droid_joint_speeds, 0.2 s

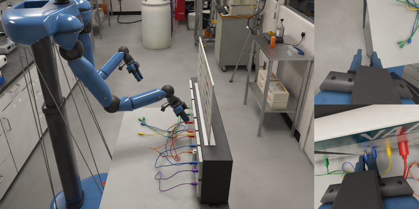R joints -12 20 80 -10 -72 20, 659 -131 132, 49 -6 -87, -13 -99 0, 14. L joints 39 -6 127 27 -104 -53, 407 353 203, 45 -20 -87, -42 -91 -1, 28. Torso joints 809. Base. Camera 366 -1627 1094, 7 87 -49, 100 -9 -3

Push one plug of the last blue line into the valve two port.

[0.04, 0.21, -0.31, 0.03, 0.03, -0.04, 1.00, -0.02, 0.02, -0.02, -0.01, 0.01, 0.01, 0.71, 0.000, -0.002, 0.001, 0.00]
